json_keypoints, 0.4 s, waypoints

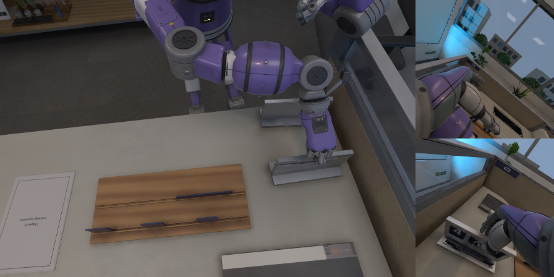R 614 180 131, 1 11 -99, 100 -8 0, 21, tips 15 30 125, 24 65 126, 7 66 126, -10 41 66. L 473 45 506, 41 -85 -34, -89 -45 7, 96, tips 15 12 123, 21 -106 124, 4 -106 125, -13 -107 122. Base. Camera 831 -124 729, -47 4 -88, 20 98 -7
{"right": {"points": [612.5, 167.0, 249.9, 593.7, 182.1, 130.6, 634.2, 178.6, 130.7], "thumb": [14.7, 29.5, 124.7], "index": [23.6, 64.5, 125.6], "middle": [6.8, 65.8, 126.0], "ring": [-9.9, 40.5, 65.8]}, "left": {"points": [423.9, 146.7, 546.3, 421.0, 18.7, 509.4, 524.2, 71.1, 501.7], "thumb": [15.0, 12.0, 123.1], "index": [21.1, -105.6, 124.2], "middle": [4.0, -106.2, 125.3], "ring": [-12.6, -106.9, 121.5]}, "base": [0.0, 0.0, 0.000]}

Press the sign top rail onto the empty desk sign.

{"right": {"points": [609.4, 175.9, 238.2, 590.3, 183.5, 118.4, 629.5, 180.2, 118.4], "thumb": [14.6, 29.7, 124.7], "index": [23.5, 64.9, 125.6], "middle": [5.9, 62.8, 125.4], "ring": [-9.9, 40.6, 65.9]}, "left": {"points": [423.9, 146.8, 546.3, 421.0, 18.7, 509.3, 524.2, 71.1, 501.6]}, "base": [0.0, 0.1, 0.000]}
